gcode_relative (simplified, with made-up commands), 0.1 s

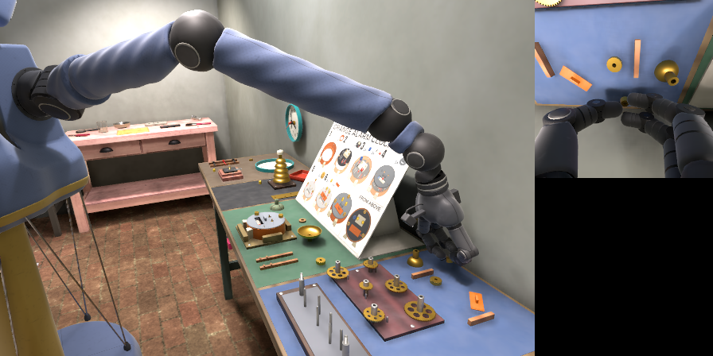R -6 -1315 847, 11 -31 -94, 88 48 -6, 1, tips 0 -13 158, 15 14 162, -15 7 158. Base. Camera -760 -1134 1281, 90 29 -32, 29 -96 -6

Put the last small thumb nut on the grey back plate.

G91 G1 X-6.9 Y20.5 Z8.4 A0.7 B3.1 C7.8 S0.0
